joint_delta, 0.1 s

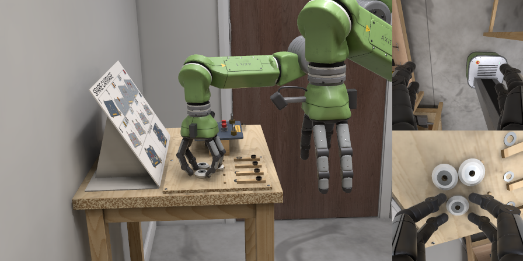R joints -16 28 22 43 143 114 -1, 600 -50 850, 0 0 -100, -93 36 0, 33, tips 19 -24 146, 18 25 146, -18 25 146, -18 -24 146. L joints 29 -38 94 61 71 -161 132, 386 364 1009, 0 0 -100, 0 -100 0, 126, tips 18 74 147, 18 -74 147, -18 -74 147, -18 74 147. Torso joints 763. Base. Camera 584 1164 1336, 2 -95 -30, -100 -1 -5

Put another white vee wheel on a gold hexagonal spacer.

R500503491497507487507501t500501500i500500500m500499500r500499500 B500500500
